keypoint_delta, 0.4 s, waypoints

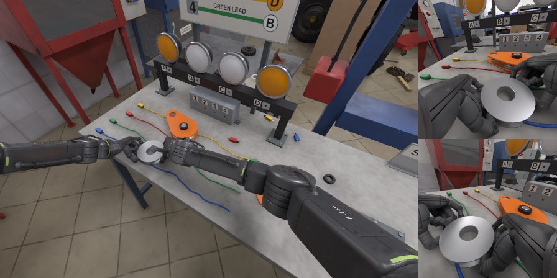R -178 592 444, -57 82 2, 4 0 100, 24, tips 10 15 90, 13 65 91, 5 37 58, -8 33 52, -17 33 48. L -250 592 445, 57 82 -1, -2 0 -100, 22, tips 11 -16 90, 13 -65 91, 6 -36 59, -8 -34 53, -18 -33 47. Base. Head 0 49. Camera 1459, 0 75 66, 100 0 0

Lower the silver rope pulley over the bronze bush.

R495445498501500515499500485t503507499i501492498m500500497r500500497l500500497 L506446500501500515501500484t503493499i501508498m500500497r500500497l501499497 B500500500
